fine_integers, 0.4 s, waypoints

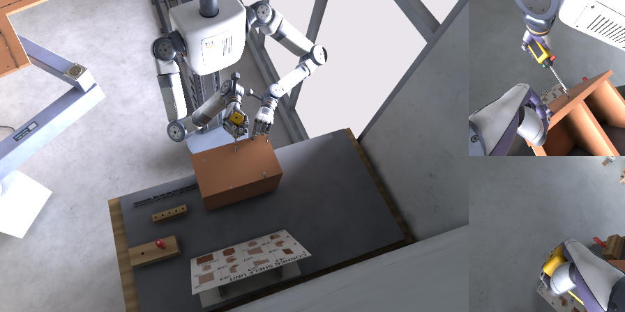R 581 -117 444, 97 23 7, 21 -96 17, 0, tips 24 50 101, 19 49 118, 6 30 85, -8 26 86, -23 38 100. L 515 -35 225, 51 -61 -61, -46 41 -79, 0, tips 21 -44 80, 17 -48 125, 6 -44 74, -10 -40 66, -22 -38 59. Base. Camera 1053 -410 1412, -38 20 -90, 46 89 0
58060,-11657,44445,-20714,-4228,-22698,0,2373,5001,10054,1947,4886,11817,551,3014,8547,-824,2599,8587,-2265,3766,9996,51515,-3540,22500,-10024,24090,-12218,0,2136,-4438,8032,1713,-4794,12456,593,-4353,7409,-974,-4025,6580,-2250,-3829,5939,0,0,0

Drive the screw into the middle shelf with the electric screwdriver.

58386,-11857,44305,-20603,-4212,-22816,0,2587,7747,7861,1957,3548,11140,604,2892,7597,-734,1978,7290,-1869,3412,9691,51649,-3668,21862,-10072,24195,-12112,0,2134,-4450,8039,1812,-3999,12158,593,-4352,7417,-971,-4068,6658,-2210,-3877,5984,-9,-7,0
